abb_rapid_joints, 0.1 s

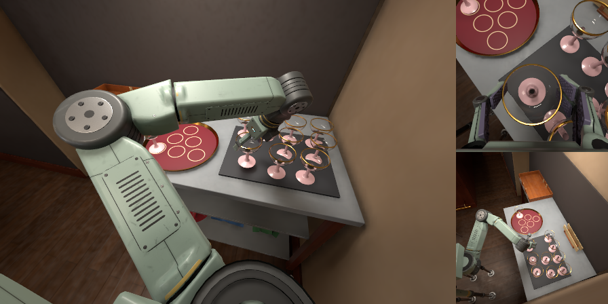R joints -68 114 77 122 90 98 -110, 675 109 133, 27 40 -88, 83 -56 0, 89. Torso joints 574. Camera 234 27 508, 68 24 -69, 33 -94 0
MoveAbsJ [-68.4,114.0,77.0,121.6,89.9,98.1,-110.1], vmax, fine, tool0;
g_MoveTo 89.1;
Set_torso [573.8];

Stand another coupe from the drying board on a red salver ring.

MoveAbsJ [-74.1,112.5,73.7,118.8,91.0,97.2,-98.3], vmax, fine, tool0;
g_MoveTo 85.7;
